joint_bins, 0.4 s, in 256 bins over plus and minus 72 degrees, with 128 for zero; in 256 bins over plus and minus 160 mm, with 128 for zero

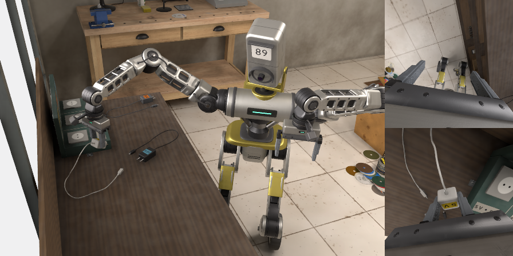R joints 2 124 -30 76 131 -75 -3, 306 -629 890, 2 -1 -100, -44 -90 0, 39. L joints 133 32 -102 97 -53 97 -116, 387 115 1010, 0 0 -100, 0 -100 0, 110. Torso joints 242. Base. Camera 1408 -64 1760, -82 -14 -56, -18 98 2

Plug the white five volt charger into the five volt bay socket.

157 137 103 143 124 151 138 67 128 128 128 128 128 128 128 255 128 128 128 128
